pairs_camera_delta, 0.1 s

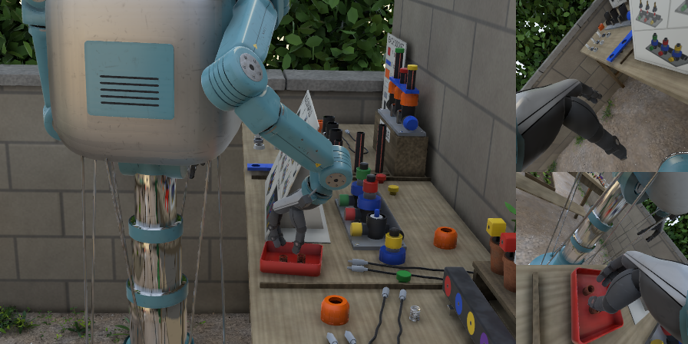R 63 155 1522, -2 95 31, -69 -24 68, 33, tips 15 23 124, 21 71 126, 4 71 125. L -165 -12 1898, -2 95 31, -13 30 -94, 96, tips 15 12 123, 21 -106 124, 4 -106 125. Base. Camera 670, 2 -95 -31

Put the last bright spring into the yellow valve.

R: position x=+18 y=-8 z=-16 rotation rx=-0.2 ry=+8.9 rz=+2.8 grip=+1 thumb thumb_x=+0 thumb_y=-1 thumb_z=+0 index index_x=+0 index_y=+0 index_z=+0 middle middle_x=+0 middle_y=+1 middle_z=+0 | L: position x=+0 y=+0 z=+0
